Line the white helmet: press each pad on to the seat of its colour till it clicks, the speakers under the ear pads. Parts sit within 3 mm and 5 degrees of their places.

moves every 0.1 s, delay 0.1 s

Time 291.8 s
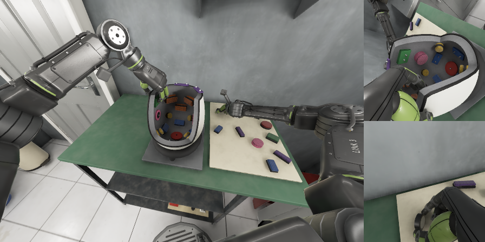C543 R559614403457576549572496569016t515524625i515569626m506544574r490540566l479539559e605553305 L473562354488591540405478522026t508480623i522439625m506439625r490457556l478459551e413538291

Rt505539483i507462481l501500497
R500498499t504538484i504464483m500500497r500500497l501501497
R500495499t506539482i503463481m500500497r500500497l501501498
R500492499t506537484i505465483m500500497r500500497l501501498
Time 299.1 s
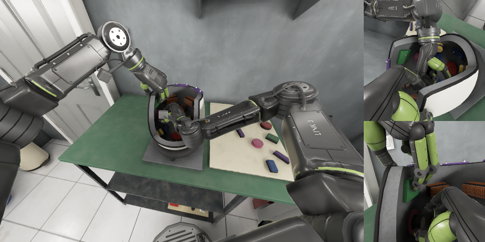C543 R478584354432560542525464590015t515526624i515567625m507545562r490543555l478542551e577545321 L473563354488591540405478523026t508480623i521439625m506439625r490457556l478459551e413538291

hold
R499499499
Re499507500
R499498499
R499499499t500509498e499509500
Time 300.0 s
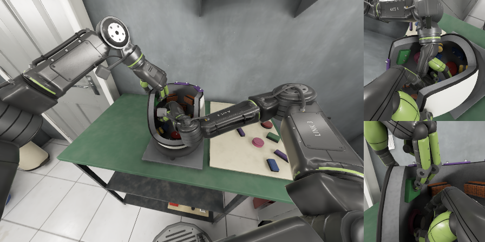C543 R477582354432560542525465590015t515526624i515567625m507545562r490543555l478542551e577546321 L473561354488591540405478523026t508480623i521439625m506439625r490457556l478459551e413537291

R500499499501501501500
R499499499
R498498499
R498498500
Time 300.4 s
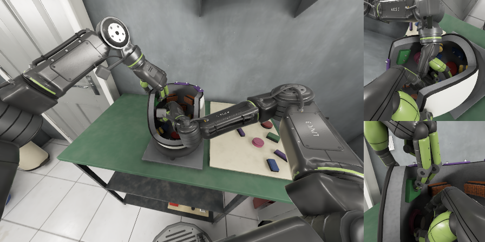C543 R477581354432559543526464590015t515526624i515567625m507545562r490543555l478542551e577547321 L473561354488591540405478523026t508480623i521439625m506439625r490457556l478459551e413537291

R499499500
R499499499
Rt501511497i502489497
Rt502514497i502487497
Rt502511497i502489497
Rt500504499i500497499
Rt500499500i500501500
Rt500497500i500504500
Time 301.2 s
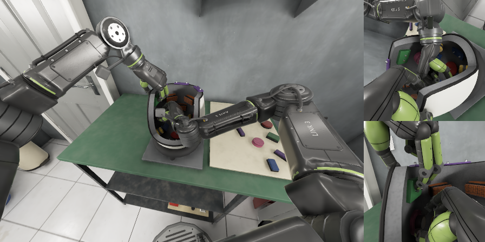C543 R476581354432559543526464590016t514525624i515568625m507545562r490543555l478542551e576547321 L473561354488591540405477523026t508480623i521439625m506439625r490457556l478459551e413537291

Rt500495500i500505500
Rt501493500i500507500m500499505r500498504l501498504
Rt501496500i500504500m500499506l500499503
Rm500500506r500498507l501498506
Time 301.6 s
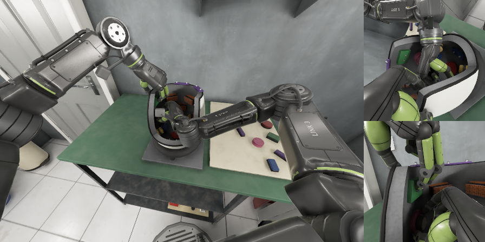C543 R476581354432559543526464590025t514519624i515574625m507545565r490542557l478541552e576547321 L473561354488591540405478523026t508480623i521439625m506439625r490457556l478459551e413537291

R501499499m500500506
R504499498m500499505r500500502l500500503
R508499497t500501500m500499504r500500502l500500502
R510499497m500499503r500500502
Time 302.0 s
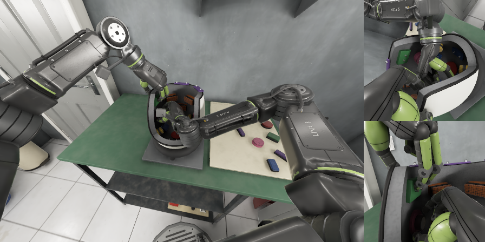C543 R477581354432559543526464590025t515519624i515575625m507544572r490541563l478540557e577547321 L474561354488591540405478523026t508480623i521439625m506439625r490457556l478459551e413537291

R508499496t500505500i500494500r500499503l501499502
R504501495t500511500i500488500
R501503494t500511500i500488500
R499503492t500509500i500494500r500500501
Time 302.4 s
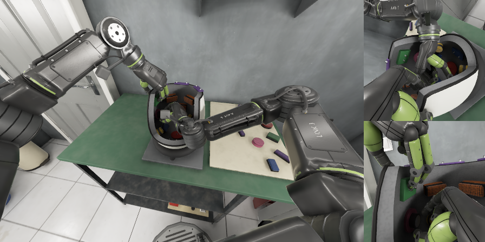C543 R480582352432559543526464590014t515526624i515567626m507543574r490540565l479539559e579547320 L473561354488591540405477523026t508480623i521439625m506439625r490457556l478459551e413537291

R498503492t500503500i500496500
Rt500498500i500499500
Rt501508498i502488497m500500499r500500499l500500499
R499499500t500502500i500499500m499500500r499500500l500501500
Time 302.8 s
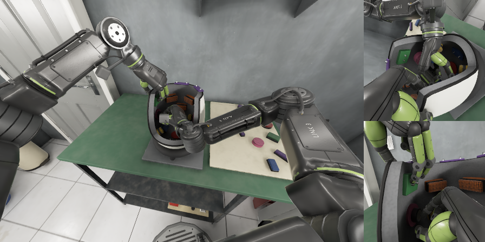C543 R479583350432559543526464590007t515530624i515562626m507543574r490540566l479539559e578549321 L473561354488591540405478523026t508480623i521439625m506439625r490457556l478459551e413537291

R497499500t501509498i501491497m500500499r500500499l500500499e494498501
R495499500t500497501i499505501m500501500r500500501l500500501e494498502 L502501499
R494499500t500497501i499506501e494499502 L503502498
R492499500i499507502 L504503498
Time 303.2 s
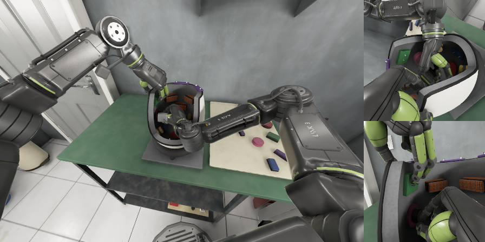C543 R478583351432559544527464590000t515535623i516556624m507544574r490540566l478539559e577548321 L473561354488591541405477522026t508480623i521439625m506439625r490457556l478459551e413538291

R491500501i499508502 L504504498t511444471i499524489
R489499501i499508502m500499500 L504505498
R488500502i499509503 L504505497t512443471i499522490
R488500502i499509503 Lt514442471i496524488m499522487
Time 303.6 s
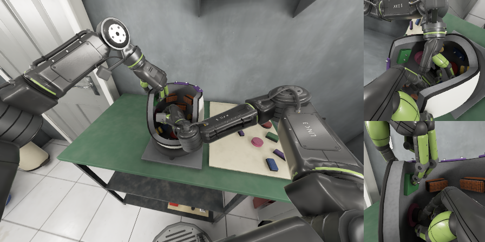C543 R477583351433559544527464589003t515532624i516558624m507544574r490540566l478539560e575548322 L473561355487590541405477521026t508482623i523442624m506441624r490457556l478459551e412538292

Ri499510503 L503505497
R488500501i498511503
Ri498512503
hold
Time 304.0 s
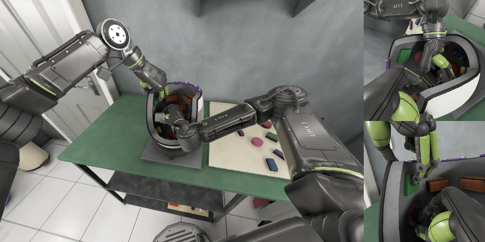C543 R477583352433559545528464589003t515532624i516558625m507543574r490540566l478539560e574548322 L473561355487590541405477521026t507484623i522443624m505442623r490457556l478459551e412538292

Ri498512503
Ri498512503
hold
Ri499512502
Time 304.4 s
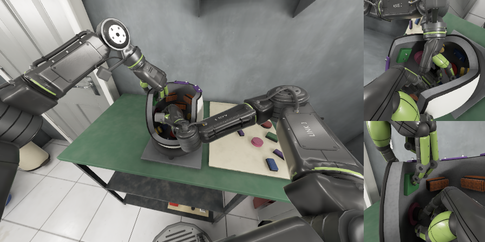C543 R477583351433559545528464589005t515532624i515560626m507543574r490540566l478539560e574548323 L473561355487590542405476521026t507484623i522444624m505443623r490457556l478459551e412538292

L504505496
R488500502 L505506496
R488499501i499511501
R487499501 L505507496
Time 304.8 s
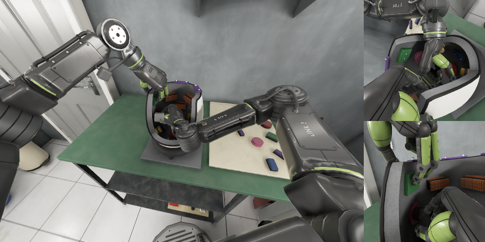C543 R477583351433559545528464589005t515532624i515561626m507543574r490540566l478539560e574548323 L473561355487590542405476521026t507485623i522445623m505444623r490457556l478459551e412538292

L505507496
hold
hold
Ri499509502
hold
Ri499508502
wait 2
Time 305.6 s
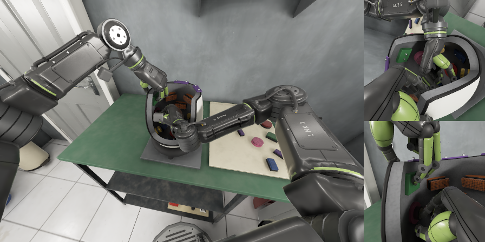C543 R476583351433559545528464589006t515532624i515563625m507543574r490540566l478539560e573548323 L473561355486590542405476521026t506487623i522446623m505445622r490457556l478459551e412538292

Ri499507502
hold
hold
hold
hold
Ri500506502
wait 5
Ri500506501
hold
R495499499500498500500t500494500i500513501 L504504496
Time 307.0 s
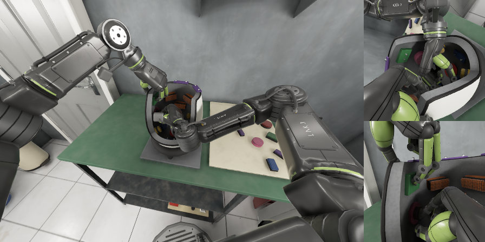C543 R476583352433559545528464589006t515532624i515562626m507543574r490540566l478539560e573548323 L473561355486590542405476521026t506487623i522447623m505446622r490457556l478459551e412538292

R502499497500500500500 L501500497
R507496496498502500500i500513501 L500499498
R508494493495502500500i500505500e505492498
R505490487489501498500i500495499e503484498 L502499497t514440472
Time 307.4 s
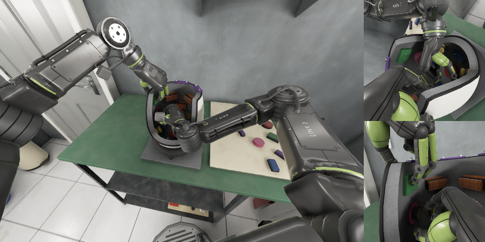C543 R479582350434560544529466589018t515526624i515575627m507543574r490540566l478539560e575548321 L474561354487590541405477522026t507485623i522444624m505443623r490457556l478459551e414537291

R502487483483501496500e500480498
R502483477480500494500t500495500i500499499e498475496
R504480472479498491500t500495500
R507476472483495488500
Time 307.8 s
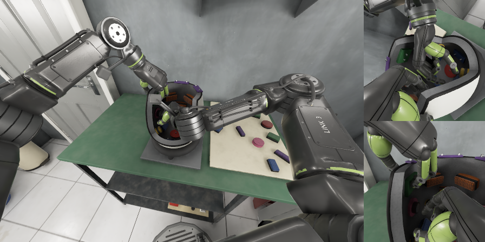C543 R480577341439574528528488595018t515524624i515571626m507543574r490540566l478539560e576539320 L474561354487590541405477522026t507485623i522444624m505443623r490457556l478459551e413537291

R511472475488490487500
R515469480494486486500
R519466486500484486500 Lt513441473i497522488m500521487
R522467492505483488500e525484483
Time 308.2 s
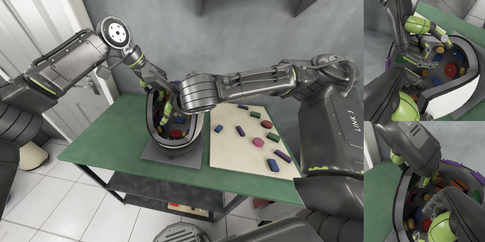C543 R486565331453588508511497599022t515521624i515573626m507543574r490540566l478539560e580528316 L474561354487590541405477522026t508484623i522444624m505443623r490457556l478459551e414537291

R525469498508483489500
R530472503510484489500
R535475508511485489500
R538479511511487490500
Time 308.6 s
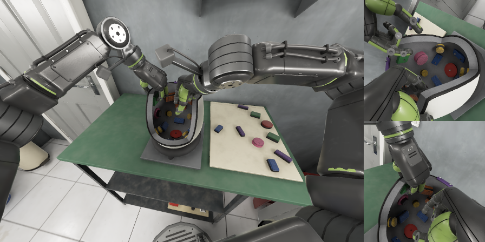C543 R498553331467594510485485598022t515521624i515573626m507543574r490540566l478539560e592523308 L473561354487590541405477522026t507484623i522444624m505443623r490457556l478459551e413537291

R539485514510489491500
R538492516508490491500
R536498516507491491500e526515480
R535506516505491492500e523516480
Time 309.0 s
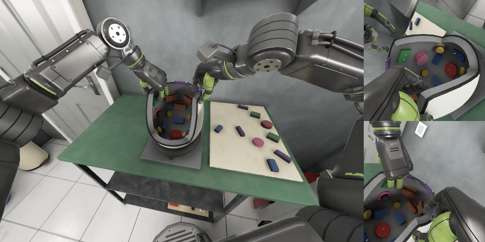C543 R515548338479596518467475591022t515521624i515573626m507543574r490540566l478539560e606529299 L473561354487590541405477522026t507484623i522444624m505443623r490457556l478459551e413537291

R533514517503490492500
R532524519500488493500
R531535519497486494500 Lt512442475m500520488
R529543519495485495500 Lt505470494i499511496m500510495
